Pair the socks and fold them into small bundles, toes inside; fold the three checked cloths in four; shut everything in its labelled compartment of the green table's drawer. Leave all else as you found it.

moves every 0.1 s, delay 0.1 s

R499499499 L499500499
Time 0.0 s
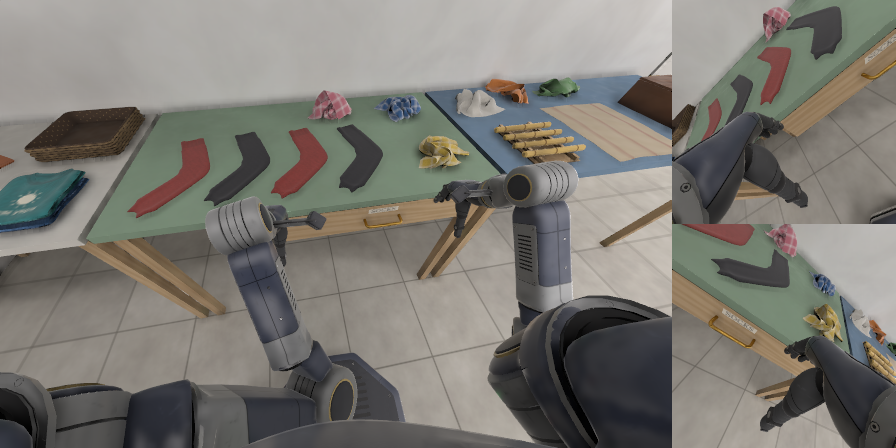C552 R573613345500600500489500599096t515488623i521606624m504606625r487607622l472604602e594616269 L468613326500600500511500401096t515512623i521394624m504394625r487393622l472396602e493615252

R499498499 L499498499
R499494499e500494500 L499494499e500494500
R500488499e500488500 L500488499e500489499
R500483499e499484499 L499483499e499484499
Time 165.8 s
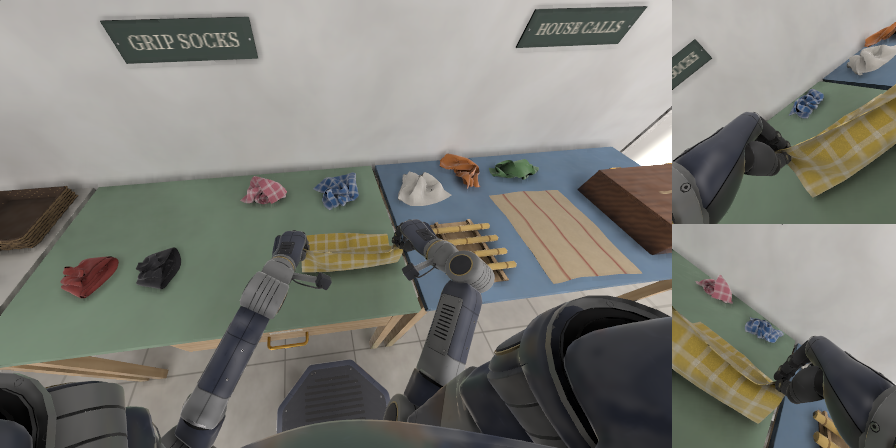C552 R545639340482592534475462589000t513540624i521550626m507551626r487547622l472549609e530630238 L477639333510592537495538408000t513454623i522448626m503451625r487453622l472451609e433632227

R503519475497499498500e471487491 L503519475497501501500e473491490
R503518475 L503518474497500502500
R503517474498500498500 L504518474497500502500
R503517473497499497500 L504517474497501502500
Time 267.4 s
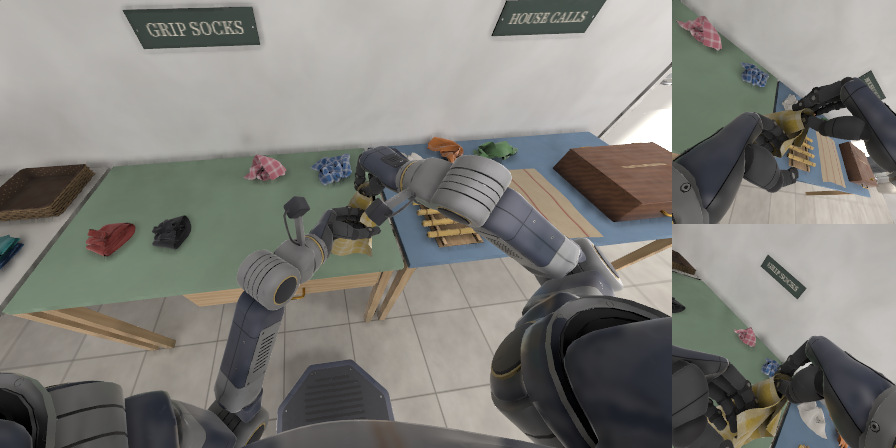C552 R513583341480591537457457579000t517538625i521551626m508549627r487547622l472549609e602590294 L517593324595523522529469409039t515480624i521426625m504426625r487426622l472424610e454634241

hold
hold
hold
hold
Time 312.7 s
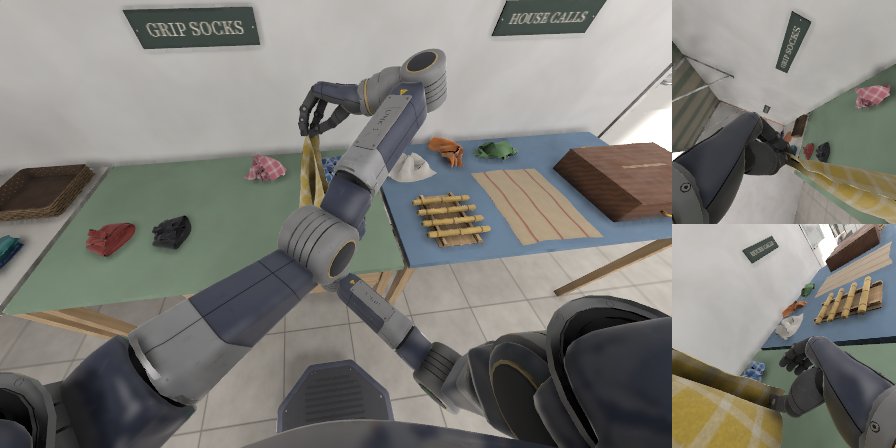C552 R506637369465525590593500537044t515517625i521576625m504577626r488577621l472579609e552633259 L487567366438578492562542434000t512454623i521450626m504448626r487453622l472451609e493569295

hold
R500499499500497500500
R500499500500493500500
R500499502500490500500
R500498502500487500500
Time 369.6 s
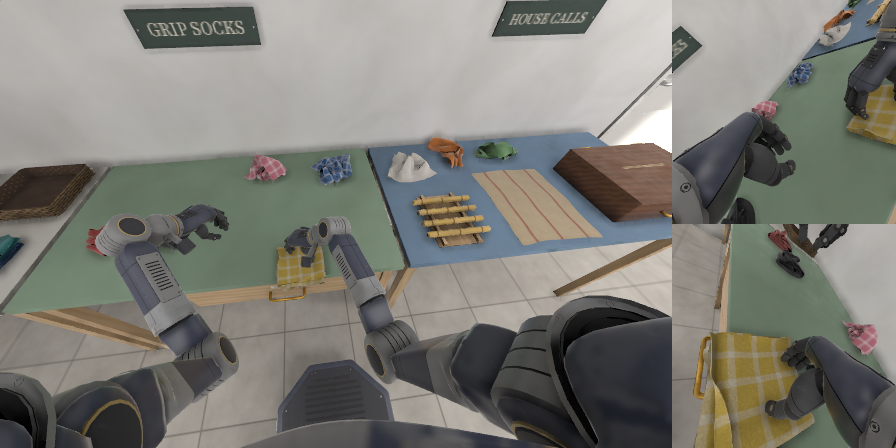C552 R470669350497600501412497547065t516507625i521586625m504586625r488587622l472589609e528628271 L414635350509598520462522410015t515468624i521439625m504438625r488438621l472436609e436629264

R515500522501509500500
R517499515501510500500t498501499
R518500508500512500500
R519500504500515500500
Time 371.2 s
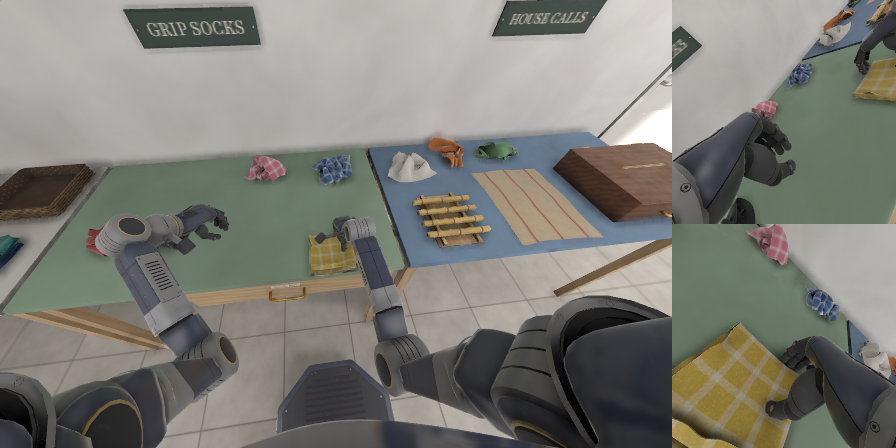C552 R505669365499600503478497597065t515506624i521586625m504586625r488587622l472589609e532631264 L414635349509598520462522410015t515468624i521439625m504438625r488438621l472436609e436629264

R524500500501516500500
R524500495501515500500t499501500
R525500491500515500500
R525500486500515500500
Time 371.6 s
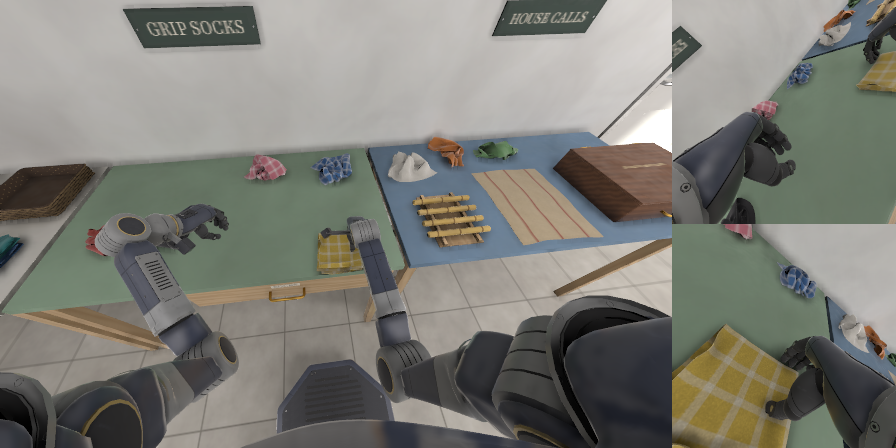C552 R515669364500600504502496600065t515507624i521586625m504586625r488587622l472589609e533631261 L414635349509598520462522410015t515468624i521439625m504438625r488438621l472436609e436629264

R525500482500515500500
R525500479500514499500
R524500478500513499500
R519500482500511500500
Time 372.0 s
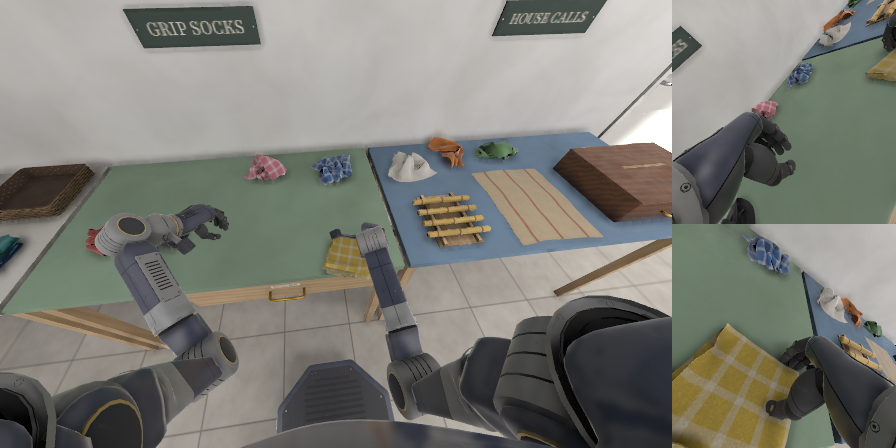C552 R526669357501600504525496597064t515507624i521586625m504586625r488587622l472589609e539633255 L414635349509598520462522410015t515468624i521439625m504438625r488438621l472436609e436629264

R514500487499508500500 L500499499
R508500492499505500500
hold
hold
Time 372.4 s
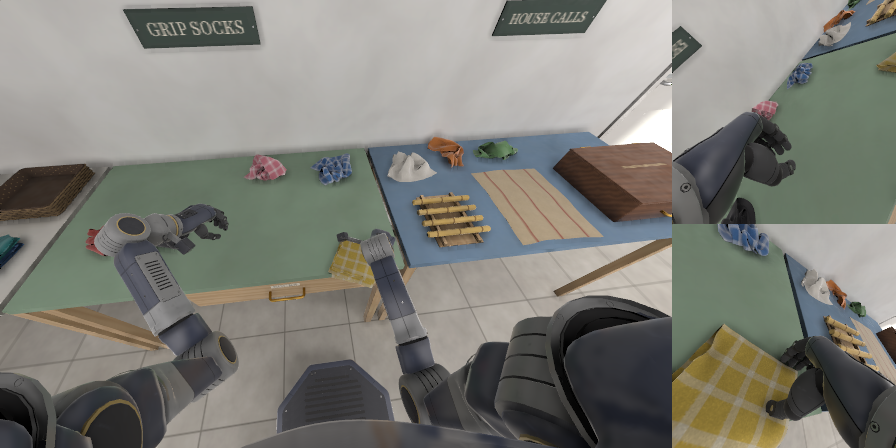C552 R532669352501600503537497593064t515507624i521586625m504586625r488587622l472589609e544634251 L414635350509598520462522410015t515468624i521439625m504438625r488438621l472436609e436629264

hold
Rt500499500
hold
hold
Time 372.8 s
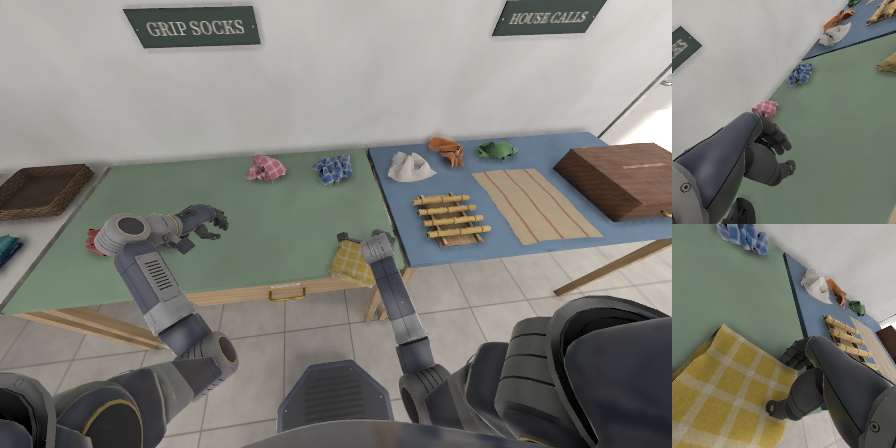C552 R532669351501600503537497593064t515507624i521586625m504586625r488587622l472589609e544634251 L414635349509598520462522410015t515468624i521439625m504438625r488438621l472436609e436629264

hold
R500499499503500499500
R500497498506500497500
R500496498509500496500
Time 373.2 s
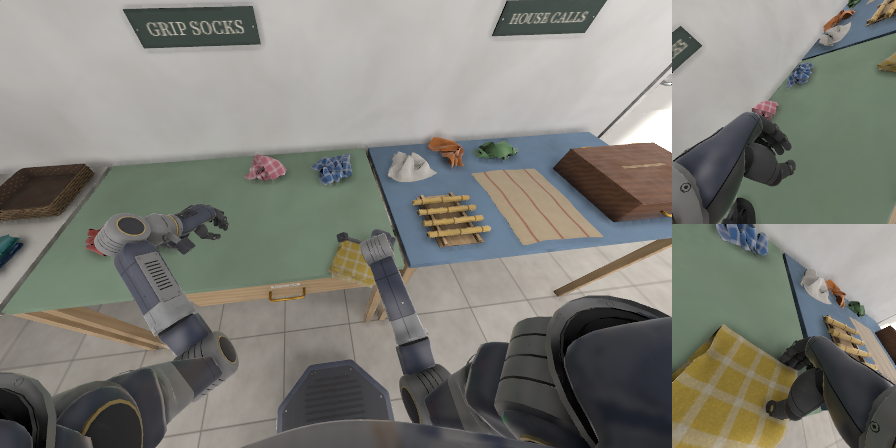C552 R532669351502600504537495593064t515507624i521586625m504586625r488587622l472589609e544634250 L414635349509598520462522410015t515468624i521439625m504438625r488438621l472436609e436629264

R500495498512500496500
R500496499512499496500
R501498500511497496500
R502499503507495498500
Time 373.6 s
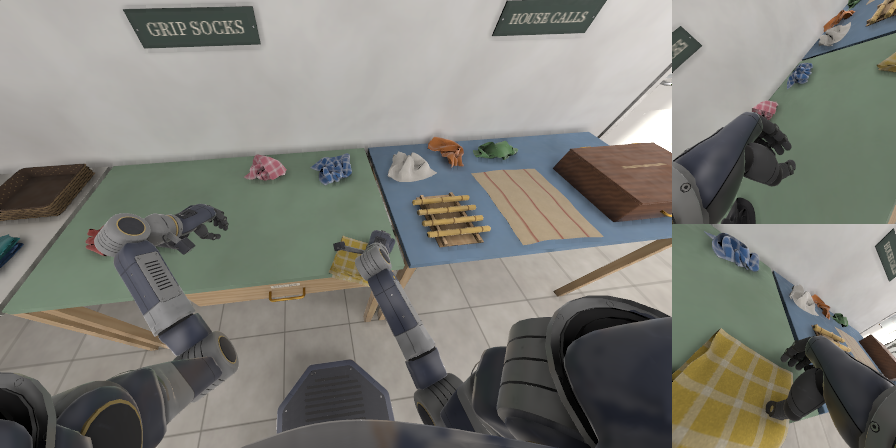C552 R532667352508598520536479591065t515506624i521586625m504586625r488587622l472589609e551634246 L414635349509598520462522410015t515468624i521439625m504438625r488438621l472436609e436629264

R503500507502492500500
R504501512500490500500t500501499
R505501516500490500500
R506501521500490500500t501502500
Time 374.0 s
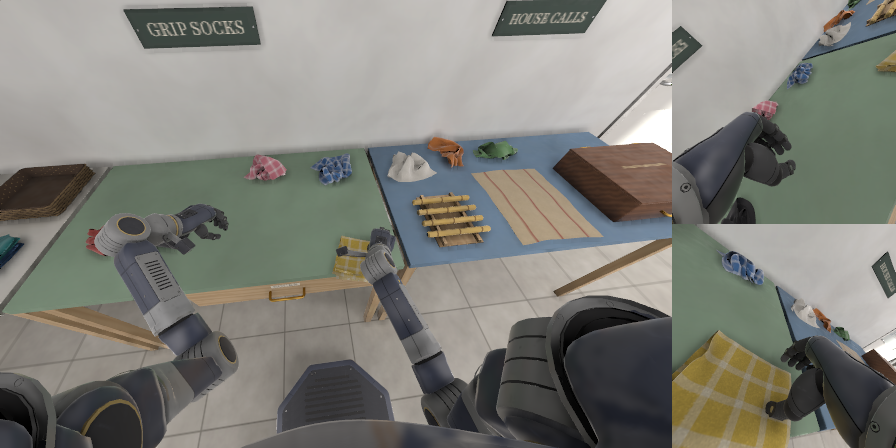C552 R533666355507596526525473593065t515506624i521586625m504586625r488587622l472589609e553634245 L414635350509598520462522410015t515468624i521439625m504438625r488438621l472436609e436629264

R507500525501490500500
R508500527501491500500
R508500527501491500500
R507500523501492500500
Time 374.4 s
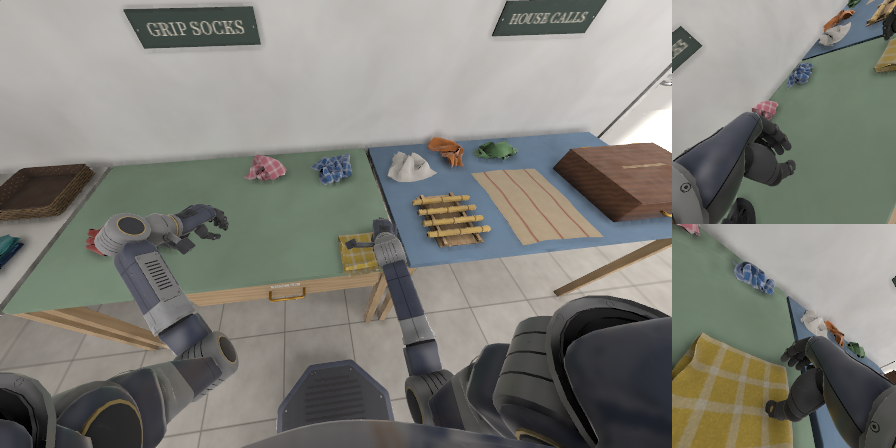C552 R536666366503596526511474596064t516507624i521586625m504586625r488587622l472589609e545634250 L414635350508598520462522410015t515468624i521439625m504438625r488438621l472436609e436629264

R506500518501495500500t499501500
R503500510
R501500502501499500500
hold
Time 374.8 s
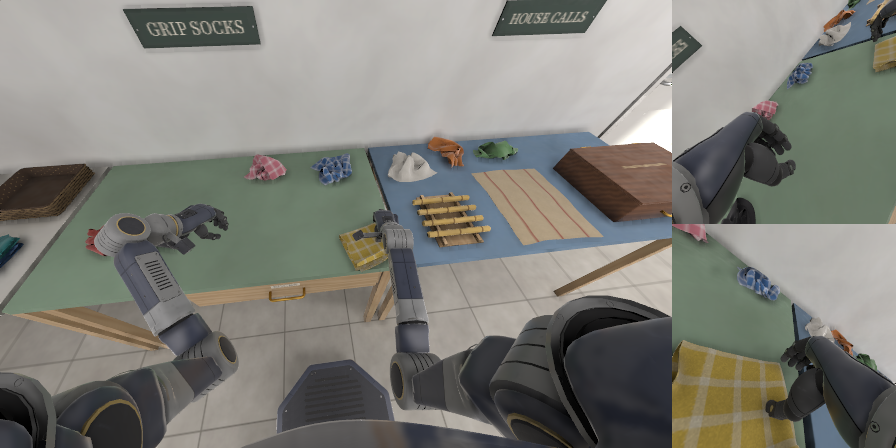C552 R538666374501596527503473596064t515507624i521586625m504586625r488587622l472589609e539633258 L414635349508598520462522410015t515468624i521439625m504438625r488438621l472436609e436629264

hold
R501496499501500500500t500506500i500495500m500496500r500497500l500495500 L506500502502500499500t500504500i500495500m500496500r500495500l500495500
R500492498502499500500t500513500i500488500m500488500r500489500l500487500 L513501506504501498500t500511500i500488500m500489500r500490500l501490500
R498487496503498500500i500488500m500488500r500489500l500488500 L520502509506503498500r500490500
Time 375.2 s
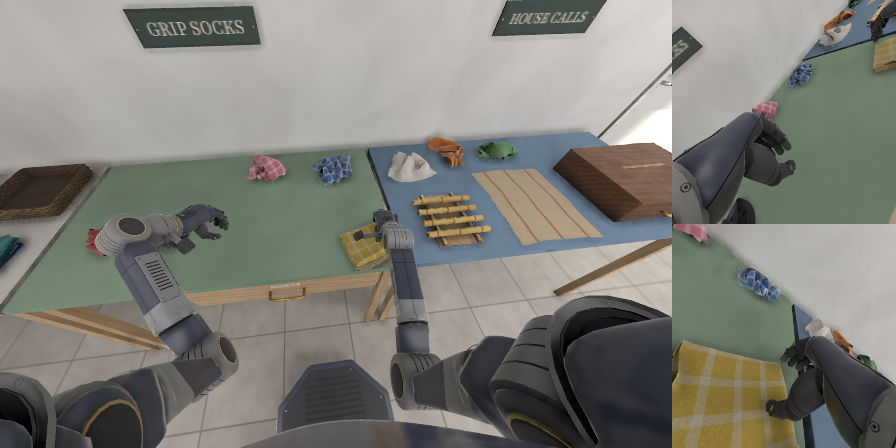C552 R538666374501596527503473596061t515509624i521585625m504586625r488587622l472587609e539633257 L415635350509597521462523410017t515469624i521438625m504437625r488437621l472435610e436629264

R497484495504498500500t500504500i500498500m500499500l500496500 L525503512507504497500l500493500
R495483494504498500500t501513498i499494499m500498499r500494499l500497500 L529505513507504497500
R494484493504498500500t500499500i500499500m500499500r500497499l500499500 L531506514508504497500
R491485491506496501500t500509498i500493499m500494499r500498500 L532506515508504496500
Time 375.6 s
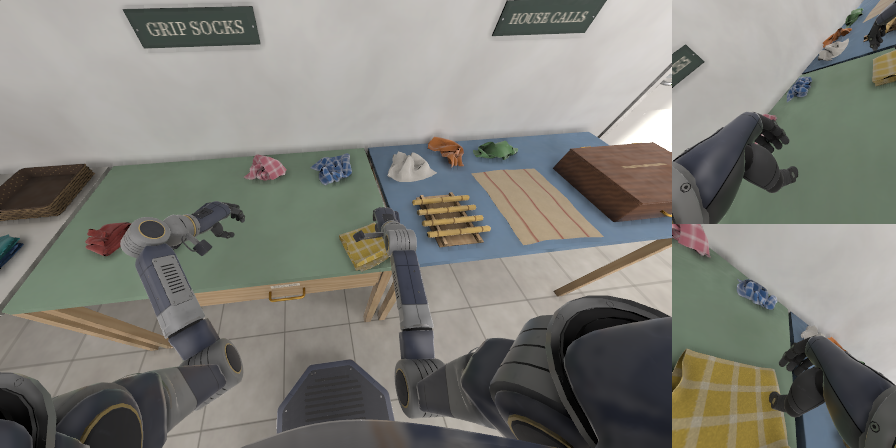C552 R536660372500595532500468595041t515521624i521576625m504578625r488575622l472577609e542633254 L425637356514594530459533415037t515479624i521427625m504427625r488427621l473425610e439630261

R488486490509494501500t499496501i500500501m500498500 L533507516508504495500
R483486489510493501500t500505500i500498500 L535508517508505495500
R479486487510493501500t500495501i500502500 L537509517508505496500
R475488486510493501500i500501500 L537510517508505496500
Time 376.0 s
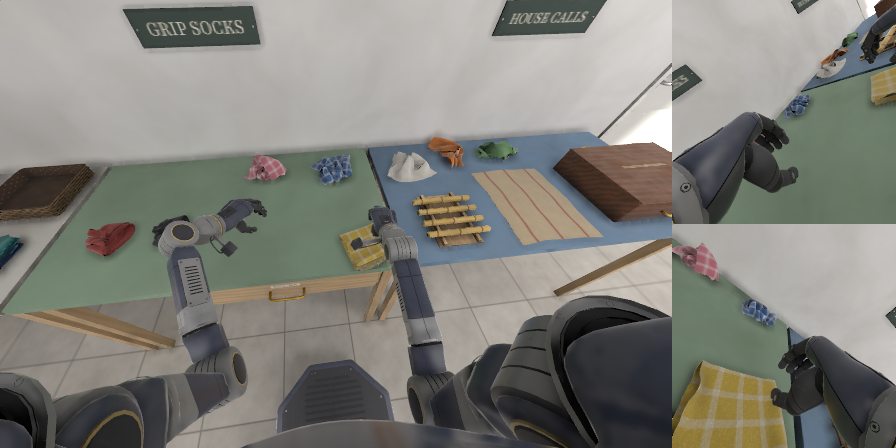C552 R531653369496590543493457590033t515524624i521572625m504573625r488573622l472576609e547634248 L440640363523589539456545422038t515479624i521427625m504427625r488427621l473424610e442631258

R474490486509493501500 L536510516507505496500
R477491488507494501500m500499500 L530508513506504497500
R483494490505496501500 L522506509504503498500
R490497494503498501500 L512503504502501498500
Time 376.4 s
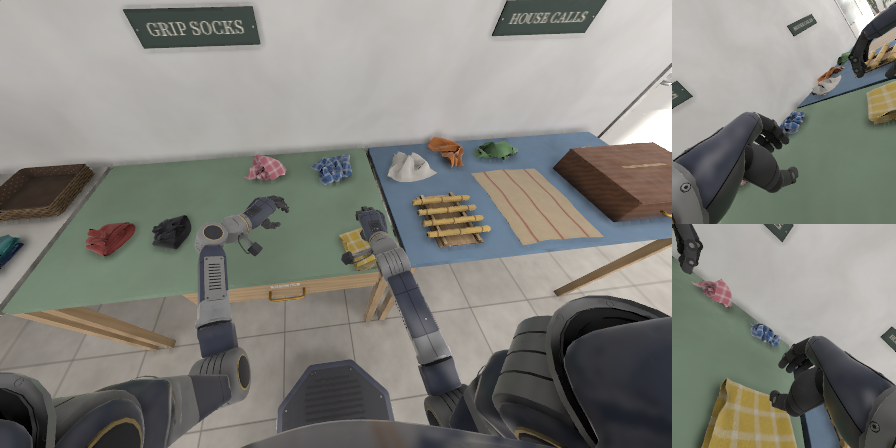C552 R520648364490584554485445582037t515521624i521573625m504573625r488573622l472576609e554634242 L456644371531583546454555431038t515479624i521427625m504427625r488427621l472424610e444631258

L504500501501500499500
L500500499
hold
hold
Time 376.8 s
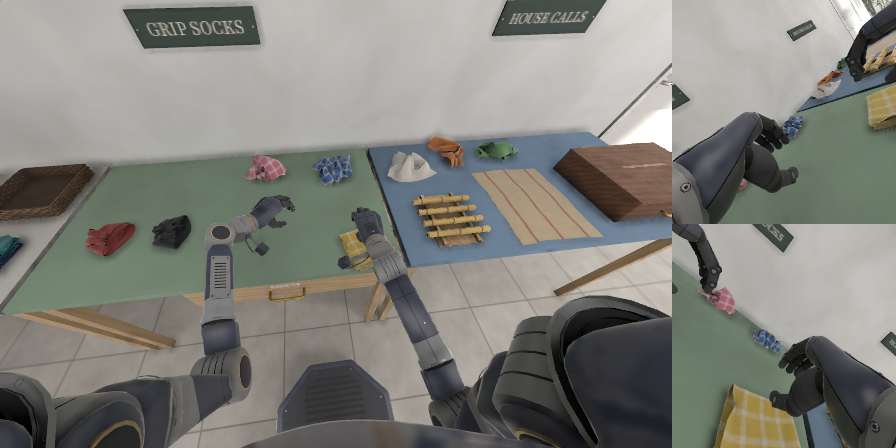C552 R517648363489582556484443581037t515521624i521573625m504573625r488573622l472576609e556633241 L459645372532582547454557432038t515479624i521427625m504427625r488427621l472424610e444631259

hold
hold
R500499499 L499499499
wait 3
B503501500
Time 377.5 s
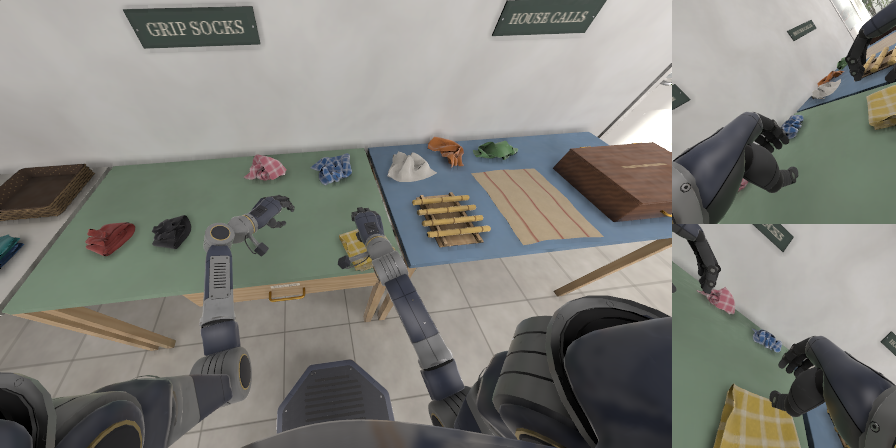C552 R517648363489582556484443581037t515521624i521573625m504573625r488573622l472576609e556633241 L458645372532582547454557432038t515479624i521427625m504427625r488427621l472424610e444631259

B510502500
B521504499
B532506499
B541509499
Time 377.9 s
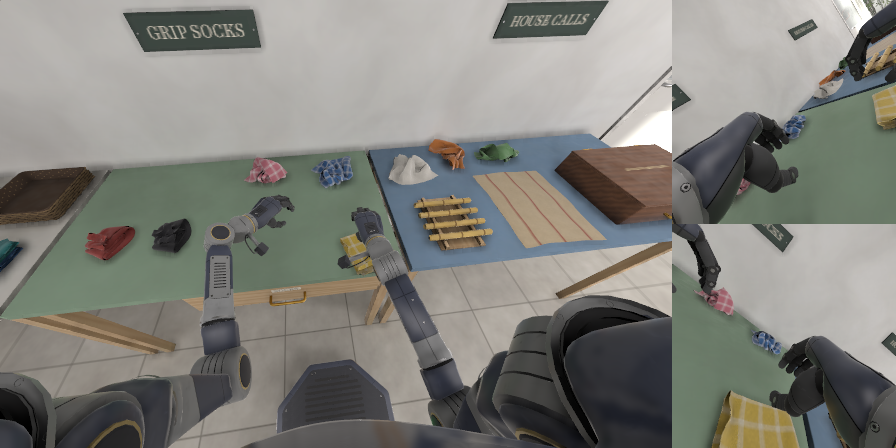C552 R517647364489582556484443580037t515521624i521573625m504573625r488573622l472576609e555634242 L458644373532582547454557432038t515479624i521427625m504427625r488427621l473424610e444631259

B547510499
B552511499
L500499498 B554511499
B553511499
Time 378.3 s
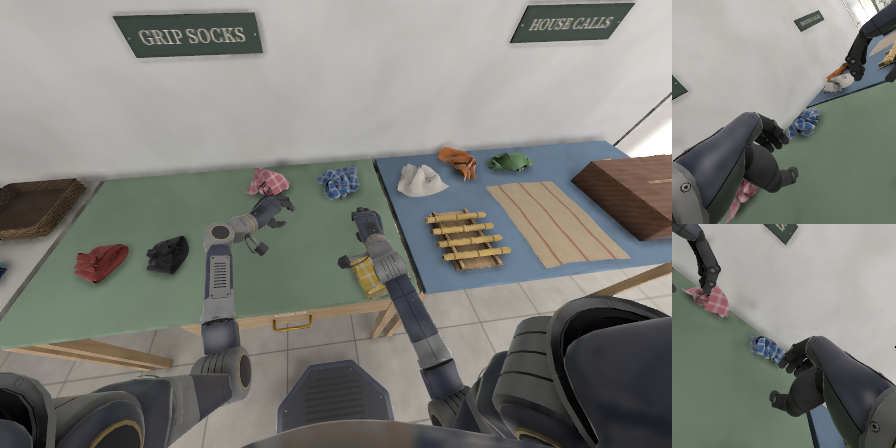C552 R517648363489582556484443581037t515521624i521573625m504573625r488573622l472576609e556633239 L458645372532582547454557432038t515479624i521427625m504427625r488427621l472424610e445631256

B549510499
B544509499
B537508499
B528506499
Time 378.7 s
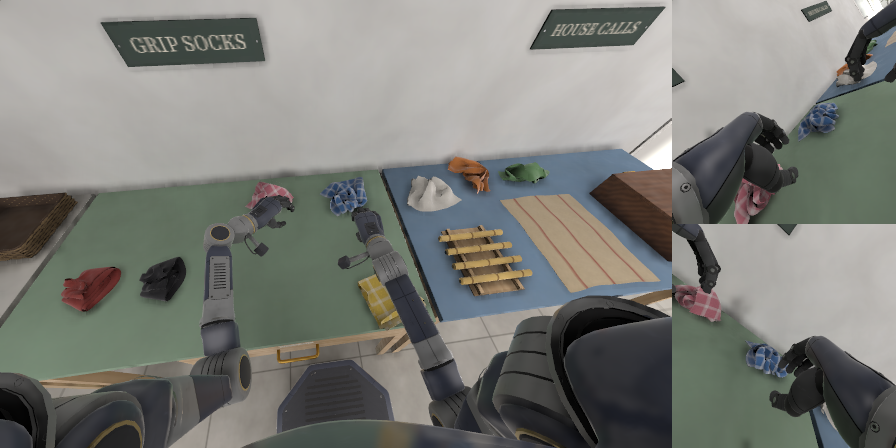C552 R517648362489582556484443581037t515521624i521573625m504573625r488573622l472576609e557633238 L459645371533582547454557432038t515479624i521427625m504427625r488427621l472424610e445631255

B517504499
hold
hold
hold
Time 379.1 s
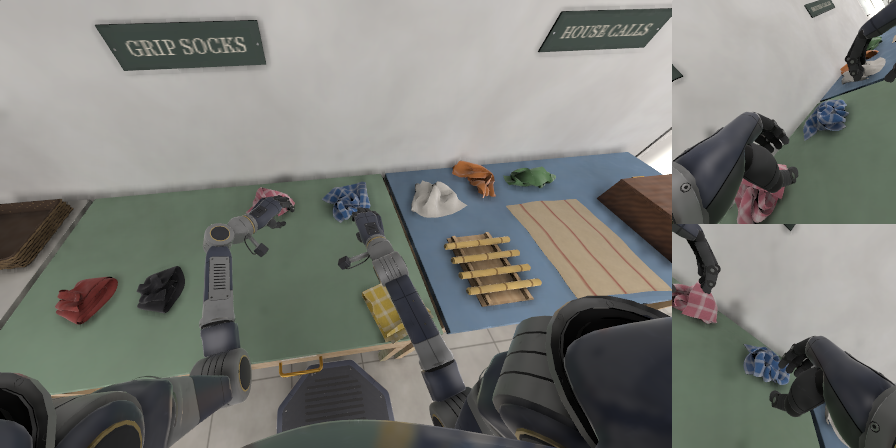C552 R517648362489582556484443581037t515521624i521573625m504573625r488573622l472576609e556633240 L459645371533582547454557432038t515479624i521427625m504427625r488427621l472424610e445631257

hold
hold
hold
hold
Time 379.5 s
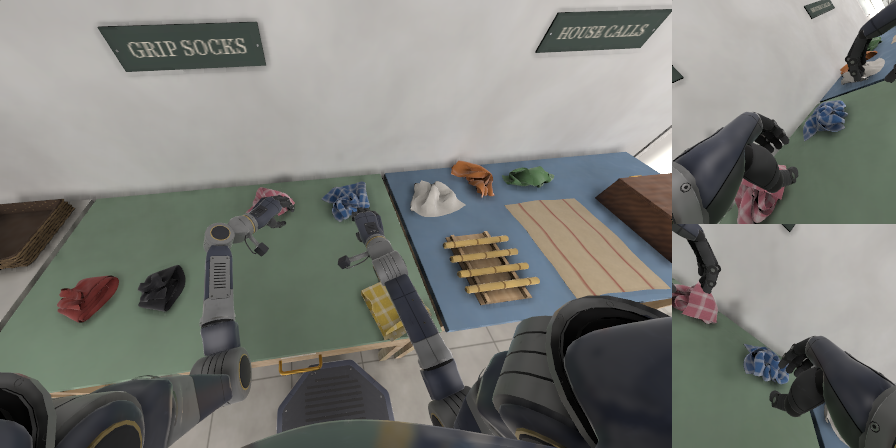C552 R517648363489582556484443581037t515521624i521573625m504573625r488573622l472576609e556633241 L458645372532582547454557432038t515479624i521427625m504427625r488427621l472424610e444631259

hold
hold
hold
hold
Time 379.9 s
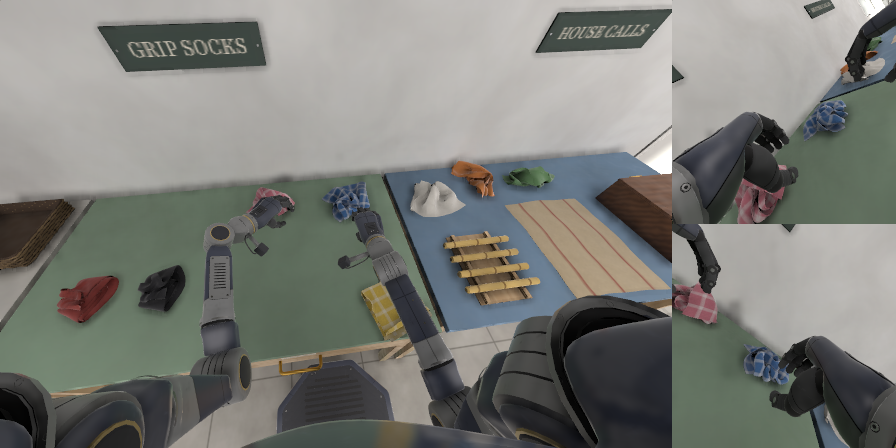C552 R517648363489582556484443581037t515521624i521573625m504573625r488573622l472576609e556633241 L458645372532582547454557432038t515479624i521427625m504427625r488427621l472424610e444631259

L500499500
R500499499e498504501 Le500504502
Re498508502 Le500507502
R500498499e497511503 Le499510503
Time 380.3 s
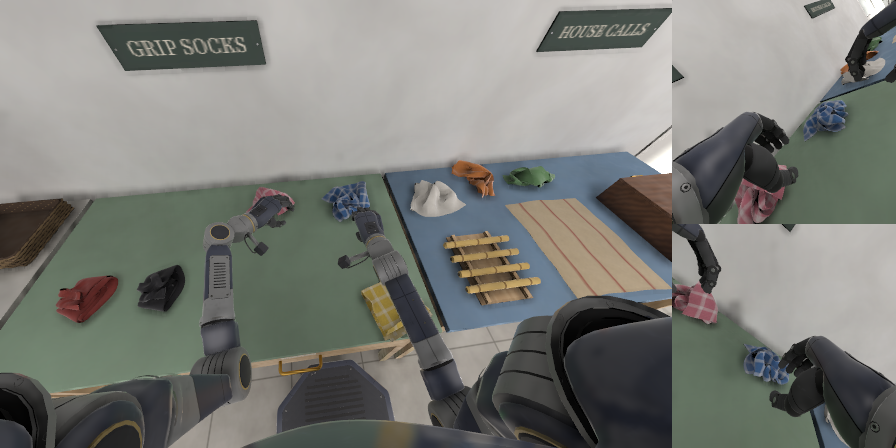C552 R517647363489582556484443581037t515521624i521573625m504573625r488573622l472576609e555633241 L458644372532582547454557432038t515479624i521427625m504427625r488427621l472424610e444631259

Re497513503 L500498499e499511503
Re496515503 Le500513504
Re495517504 Le500514505
Re494519505 Le499516506
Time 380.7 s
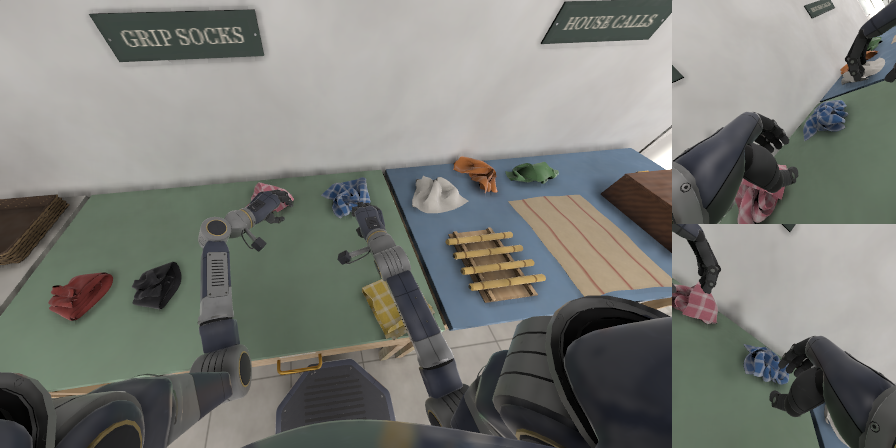C552 R517641363489582556484443581037t515521624i521573625m504573625r488573622l472576609e554633242 L458638372532582547454557432038t515479624i521427625m504427625r488427621l472424610e444630260

Re493520506 Le499517506
Re492521506 Le499518507
Re491521507 Le499518508
Re491521508 Le499518508
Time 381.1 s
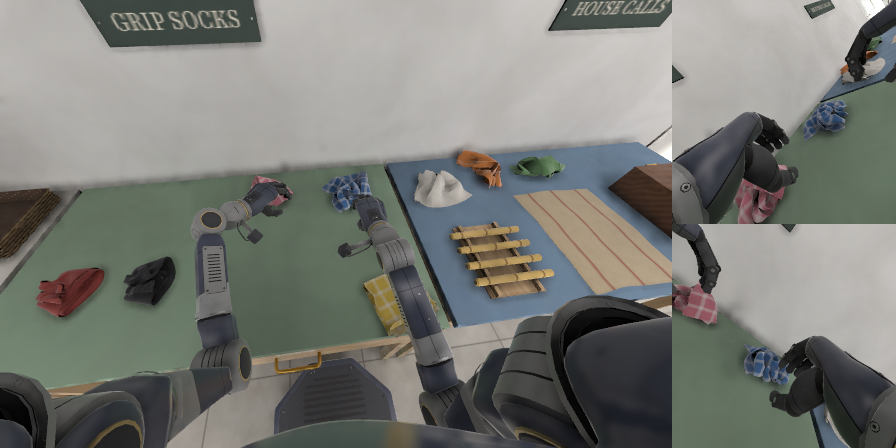C552 R517632363489582556484443581037t515521624i521573625m504573625r488573622l472576609e552633244 L458629372532582547454557432038t515479624i521427625m504427625r488427621l472424610e444629262

R500499499e490521508 Le498517508
Re489520509 Le498517509
Re489520510 Le499516509
Re489520510 Le499516509
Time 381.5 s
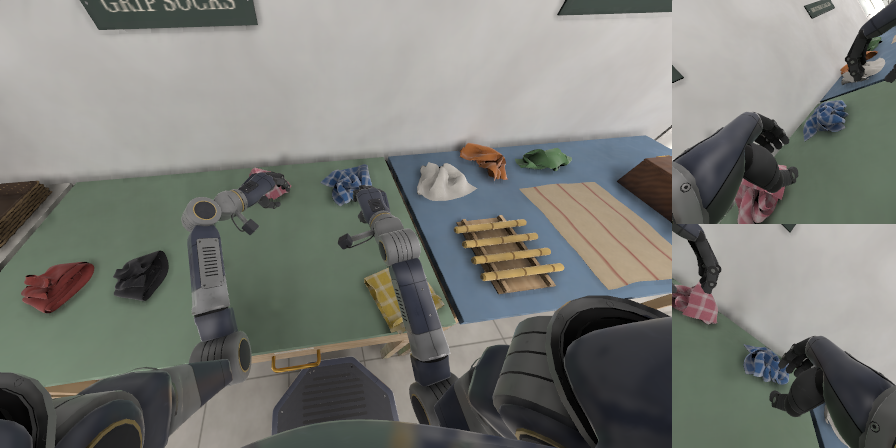C552 R517623363489582556484443581037t515521624i521573625m504573625r488573622l472576609e548633248 L458620372532582547454557432038t515479624i521427625m504427625r488427621l472424610e443628266

Re488519511 Le499516510
R500500499e488518511 Le499515510
Re490515510 L500500499e499513508
Re492512509 Le499510507
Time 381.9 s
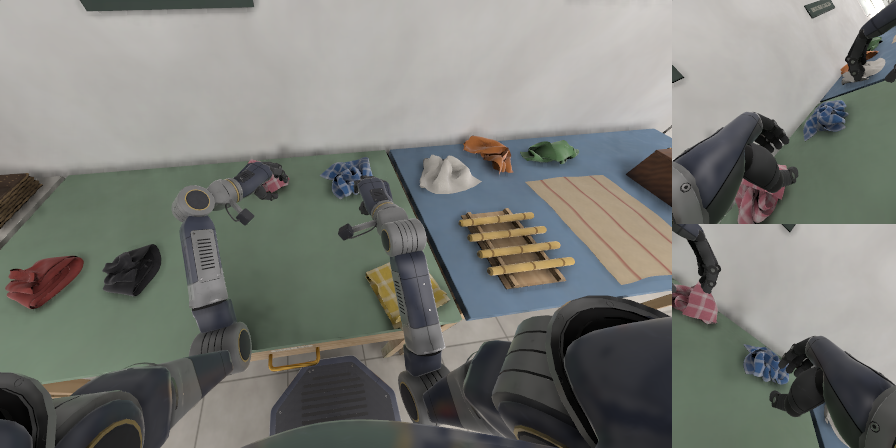C552 R517615363489582556484443581037t515521624i521573625m504573625r488573622l472576609e543633252 L458612372532582547454557432038t515479624i521427625m504427625r488427621l472424610e443626270

Re493509507 Le499508505
hold
hold
hold
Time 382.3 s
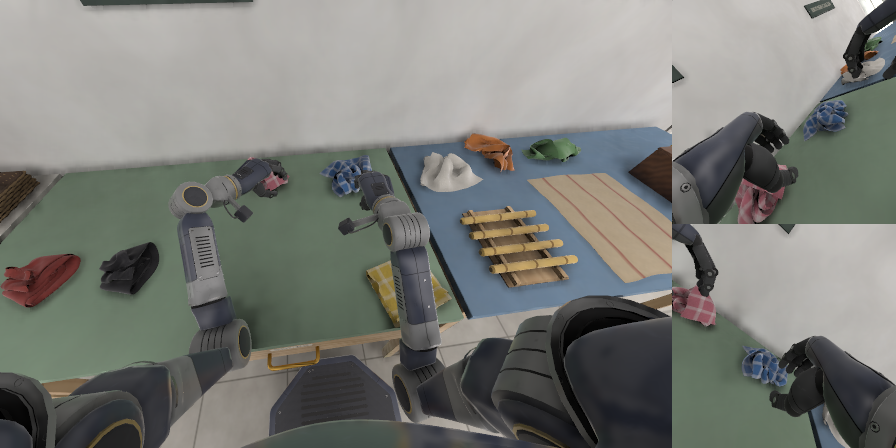C552 R517611363489582556484443581037t515521624i521573625m504573625r488573622l472576609e541633255 L458610372532582547454557432038t515479624i521427625m504427625r488427621l472424610e443626271

hold
hold
R500506499
R500503499e504497497 L500496499500500500500e500496501
R500491499e501489499 L500488499e500489501
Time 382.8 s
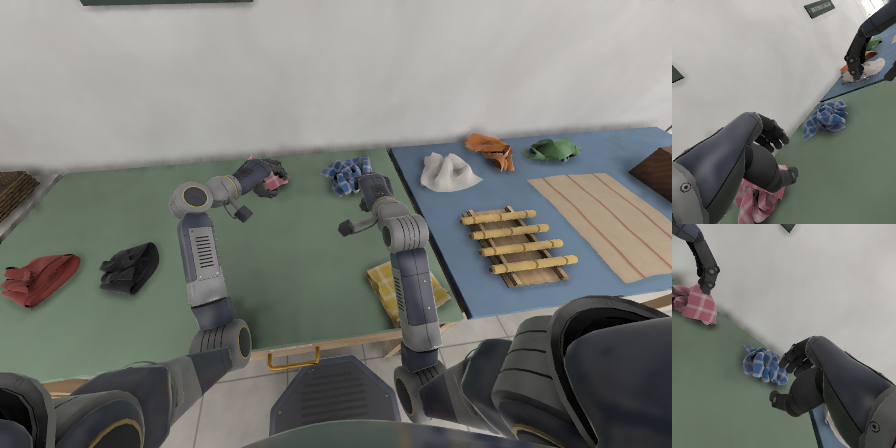C552 R517613363489582556484443581037t515521624i521573625m504573625r488573622l472576609e541634254 L458610372532582547454557432038t515479624i521427625m504427625r488427621l472424610e443627271

R501479499e498482502 L500480499e500481501
R500475499e498479503 L500476499e499478502
R500476499e498479503 L500476499e499478502
R501480499e499480500 L500479499e500479501
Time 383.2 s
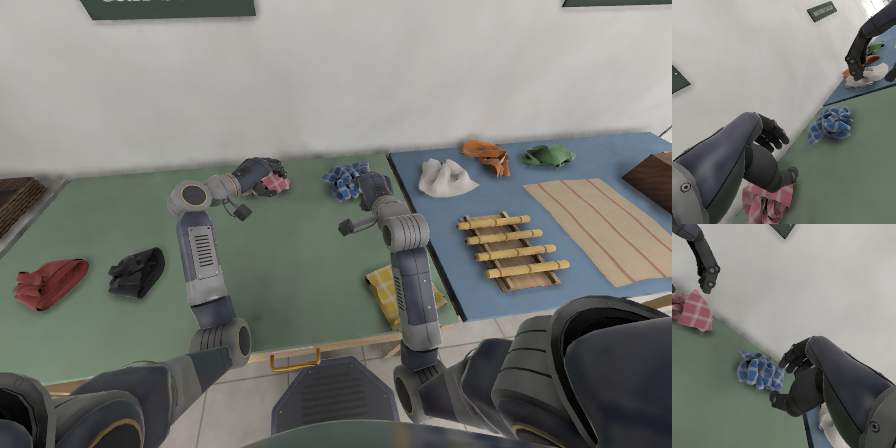C552 R517611363489582556484443581037t515521624i521573625m504573625r488573622l472576609e541635255 L458609372533582547454557432038t515479624i521427625m504427625r488427621l472424610e442627271

R501486499e502482497 L501486499e501482498
hold
hold
hold
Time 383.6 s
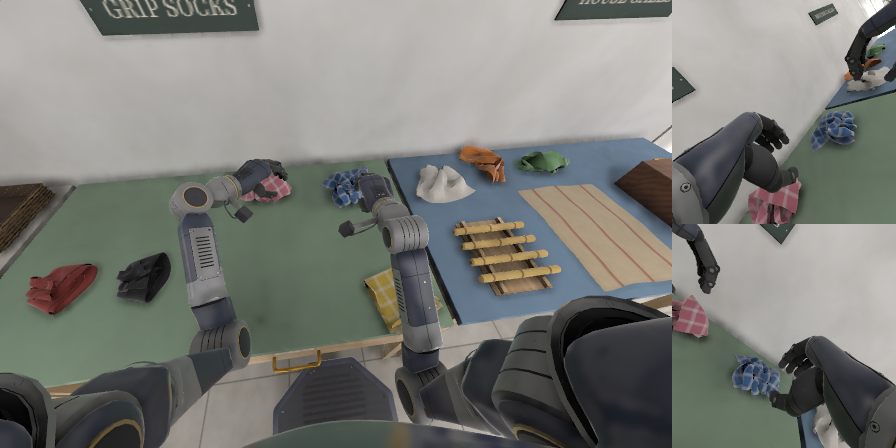C552 R517613363489582556484443581037t515521624i521573625m504573625r488573622l472576609e542633254 L458611372532582547454557432038t515479624i521427625m504427625r488427621l472424610e443626271

hold
R500499499
R499500500500501500500t500504500i500495500m500496500r500495500l500495500
R496501503498503500500 L499499499
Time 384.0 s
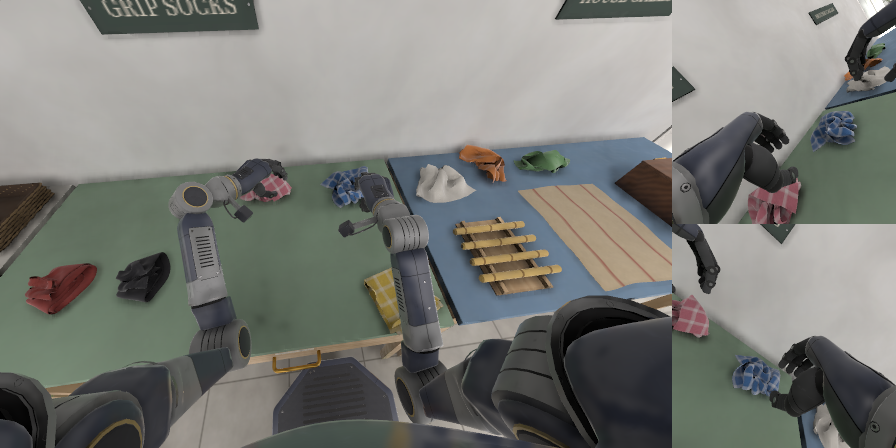C552 R517613363489582556484443581037t515521624i521573625m504573625r488573622l472575609e542634254 L458610372532582547454557432038t515479624i521427625m504427625r488427621l472424610e443626271

R493502507496506500500t500504500m500496500 L497500499
R490503512493510500500t500504500i500498500m500499500 L495501499
R488505515492512500500t500499500 L495502499
R488506515492513500500t500502500i500498500m500499500 L495502498
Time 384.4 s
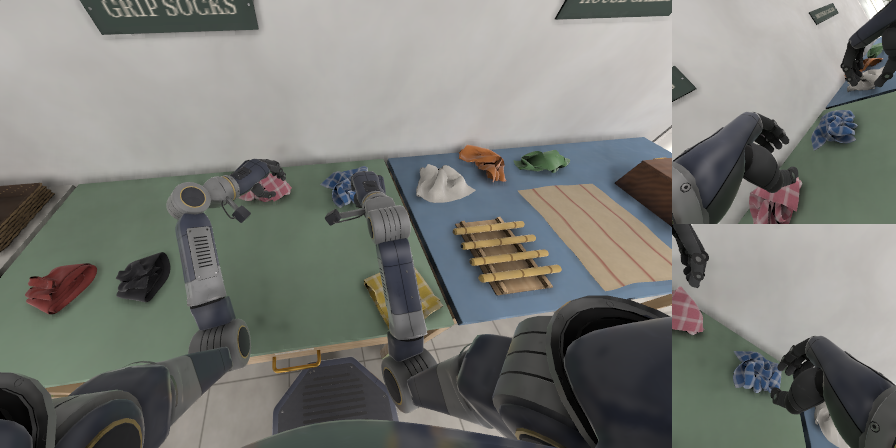C552 R514614367495586550494450586027t515526624i521568625m504568625r488568622l472571609e536632259 L457611372532582547454557432038t515479624i521427625m504427625r488427621l472424610e442626271

R488507515492513501500t499500500i500501500 L495502498
R488508515492513501500t500501500i500501500 L495501498
R489509516491513500500 L495502498
R489509516491513500500 L495502499
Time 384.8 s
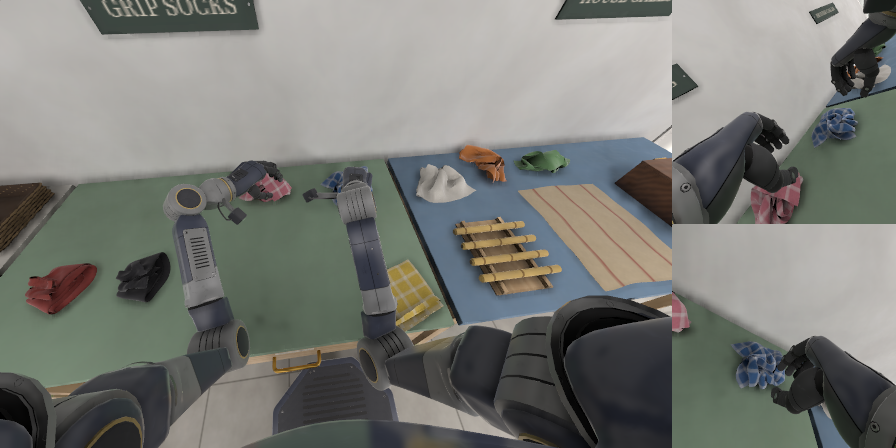C552 R509618374502592539512461591027t515526624i521568625m504567625r488568622l472571609e524627267 L455612372532582547454557432038t515479624i521427625m504427625r488427621l472424610e442627270

R490510515492513500500 L494502499
R491511515492513501500 L494501499
R493512515492514502500 L494501498
R493513515493514504500 L494502498
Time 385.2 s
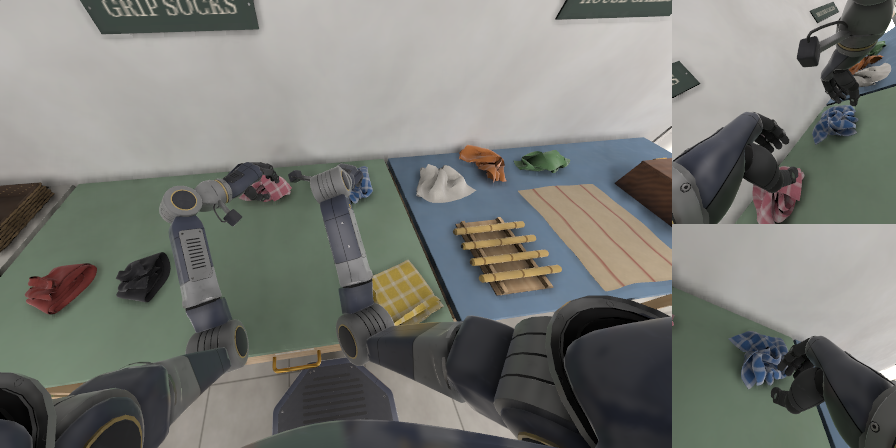C552 R505624381508597525531474591027t515526624i521568625m504567625r488568622l472571609e514619276 L452613371533582547454557432038t515479624i521427625m504427625r488427621l472424610e441627270

R494515515493513504500 L494503498
R494517515493513504500 L494502499
R495518515493513504500 L494502499
R495518514493512504500 L494502498
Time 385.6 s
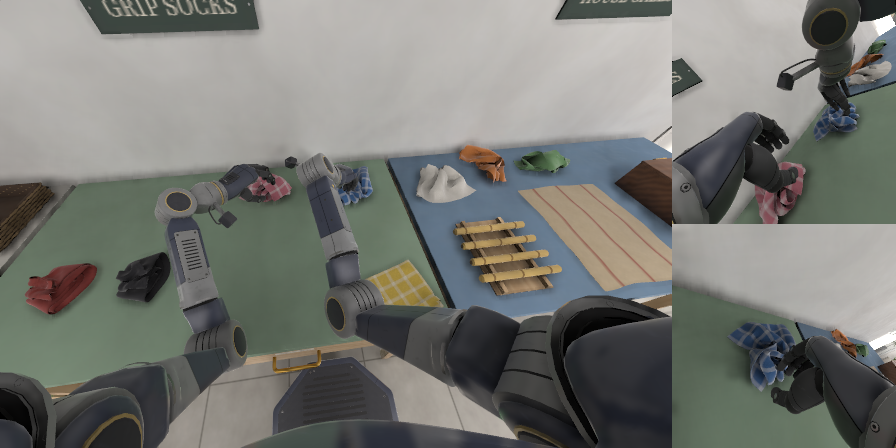C552 R502631387506599512551486585027t515526624i521568625m504567625r488568622l472571609e508610285 L449614371533582547454557432038t515479624i521427625m504427625r488427621l472424610e441627270

R496517513493511504500 L494502498
R497515510495509504500 L495501499
R499510506497507503500 L497500499
R500504502
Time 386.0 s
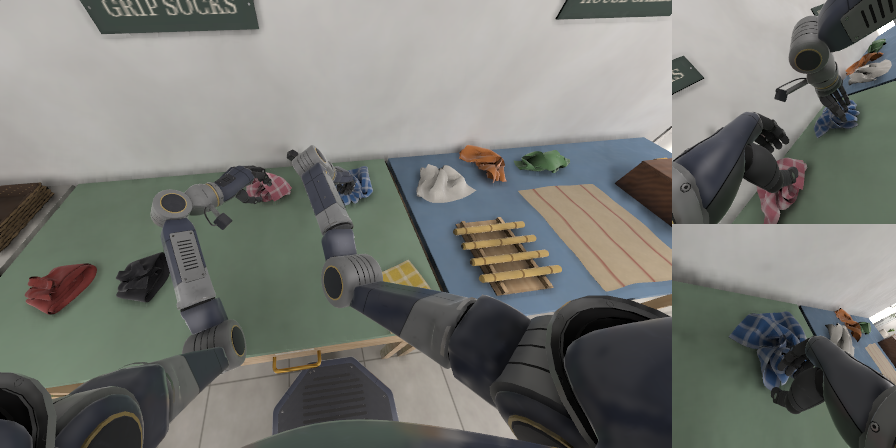C552 R500638392502600502564497577027t515526624i521568625m504567625r488568622l472571609e507601295 L446615371533582547454557432038t515479624i521427625m504427625r488427621l472424610e440627270

hold
hold
hold
R501502499
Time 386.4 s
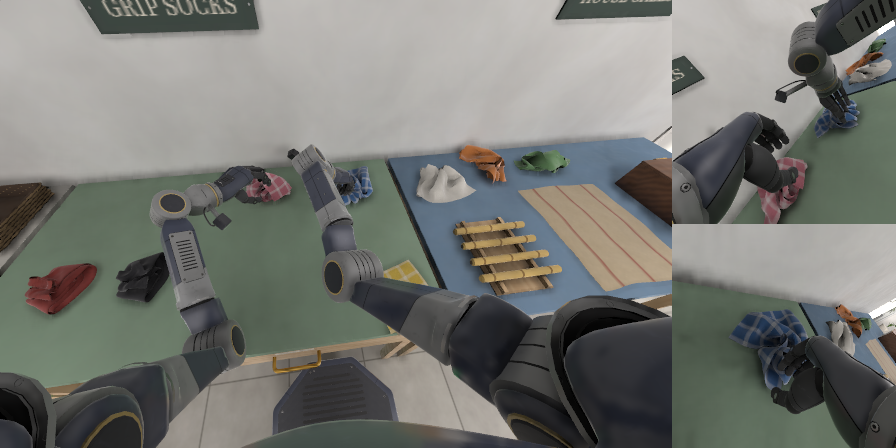C552 R499639393501600502565498576027t515526624i521568625m504567625r488568622l472571609e507599297 L446615371533582547454557432038t515479624i521427625m504427625r488427621l472424610e440627270

R501505499
R501508498
R501510499
R501511499500500500500
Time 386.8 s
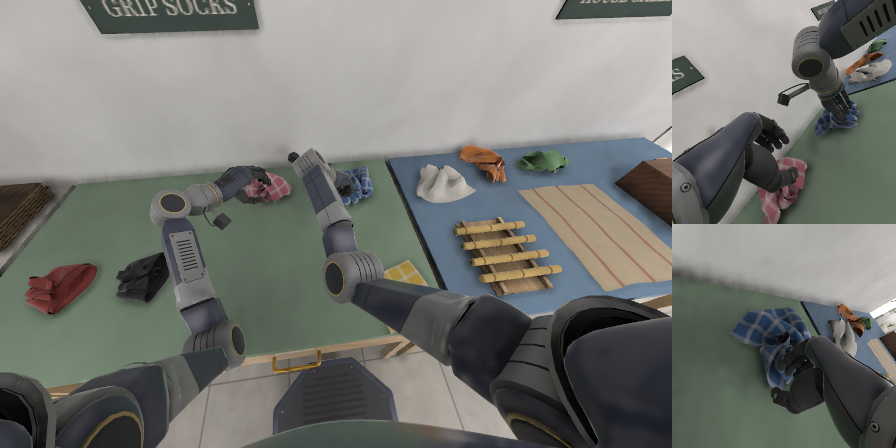C552 R499642392501600502565498576027t515526624i521568625m504567625r488568622l472571609e507600296 L446615371533582547454557432038t515479624i521427625m504427625r488427621l472424610e440627270

R501510499
R501510499
R501510499
R501508499
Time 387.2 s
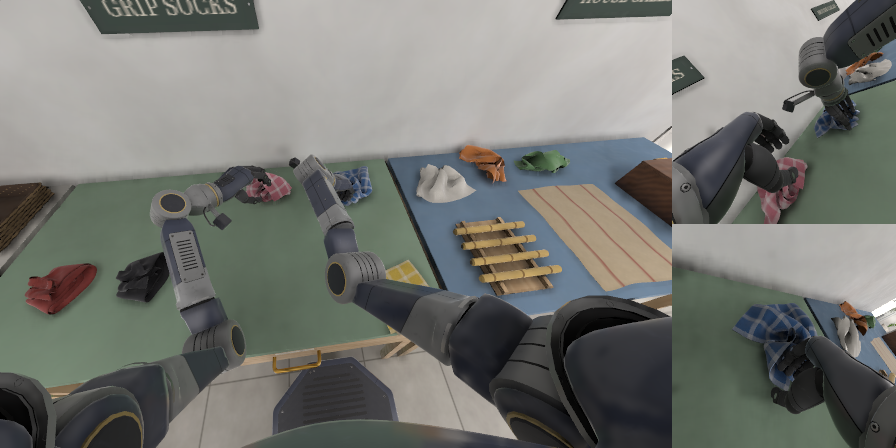C552 R499647393501600502565498576027t515526624i521568625m504567625r488568622l472571609e508600297 L446615371533582547454557432038t515479624i521427625m504427625r488427621l472424610e440627270

R501506499
R501503499m500501500
hold
hold
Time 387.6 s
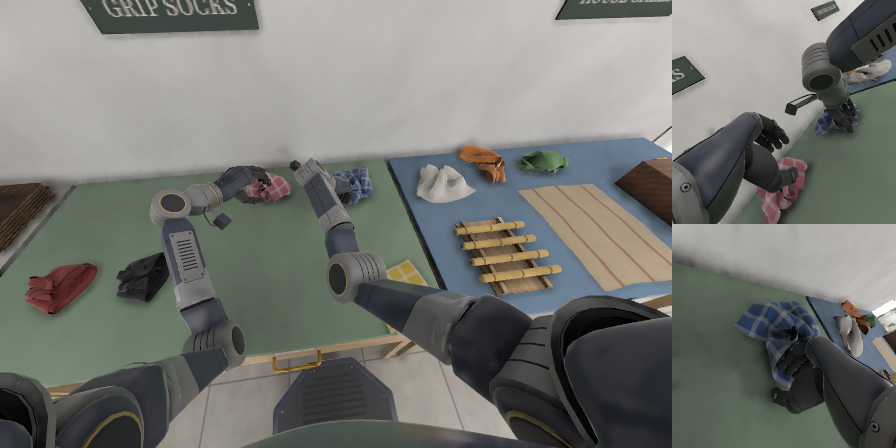C552 R499649393501600502565498576027t515526624i521568625m504568625r488568622l472571609e509601297 L446615371533582547454557432038t515479624i521427625m504427625r488427621l472424610e440627270

R502502499t500503500i500496500m500497500r500495500l500496500
R503502500t500504500i500495500m500496500l500495500
R503502501i500495500r500494500l500495500
R504502501t500505500i500495500m500496500r500494500l500495500
R504502501t500505500i500495500m500496501r500495500l500495500
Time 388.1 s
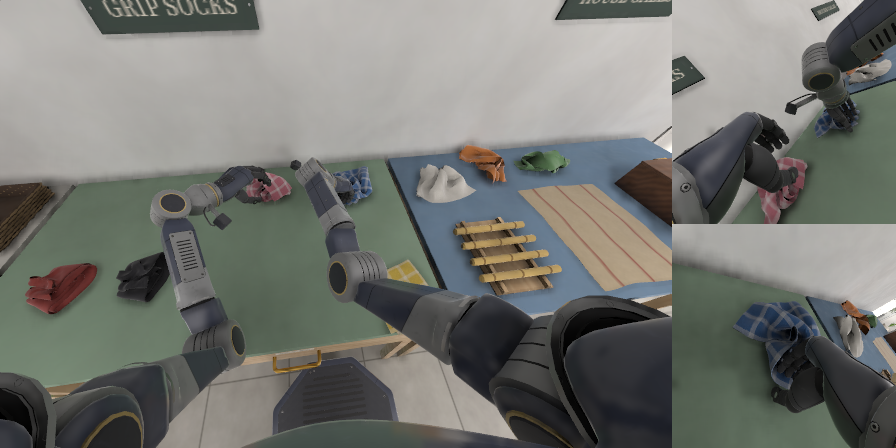C552 R500649393501600502565498576022t515527624i521564625m504564625r488563622l472566609e509601297 L446615371533582547454557432038t515479624i521427625m504427625r488427621l472424610e440627270

R504502501t500505500i500495500m500496501r500494500l500495500
R504502501t500506500i500494500m500495500r500494500l500495500
R504502501t500506500i500494500m500495500r500494500l500495500
R504502501t500507500i500494500m500495500r500494500l501495500
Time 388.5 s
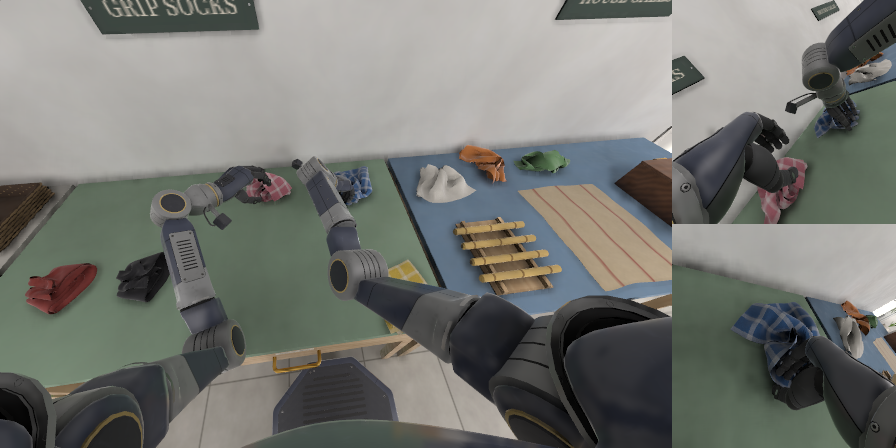C552 R501649394501600502565498576012t515531625i521558626m504559625r488556622l472560609e510600298 L446615371533582547454557432038t515479624i521427625m504427625r488427621l472424610e440627270

R504502501t500508499i500493499m500495500r500494500l501495500
Rt500509499i500493499m500495500r500495499l500495500
R502503500t500509499i500494499m500495500l500495500
Rt500508499m500494500l500495500
